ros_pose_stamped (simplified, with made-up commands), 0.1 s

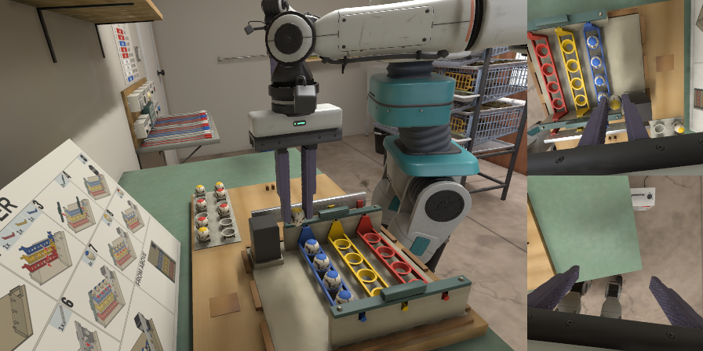R 430 -95 247, 0 0 -100, 0 -100 0, 128. L 347 545 141, 1 0 -100, 94 34 1, 25. Base. Camera 323 987 396, 15 -91 -39, -99 -13 -7
right_pose: {position: {x: 0.4302, y: -0.0950, z: 0.2466}, orientation: {x: -1.000, y: 0.000, z: 0.001, w: 0.001}}
right_gripper: {position: 0.1280}
left_pose: {position: {x: 0.3470, y: 0.5453, z: 0.1410}, orientation: {x: 0.572, y: 0.820, z: 0.003, w: 0.003}}
left_gripper: {position: 0.0249}
base: {forward: 0.0000, left: 0.0000, turn_left: 0.000}

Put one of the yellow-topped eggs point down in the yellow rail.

right_pose: {position: {x: 0.4302, y: -0.0950, z: 0.2467}, orientation: {x: -1.000, y: 0.000, z: 0.000, w: 0.000}}
left_pose: {position: {x: 0.3034, y: 0.5711, z: 0.1305}, orientation: {x: 0.572, y: 0.820, z: 0.001, w: 0.000}}
left_gripper: {position: 0.0220}
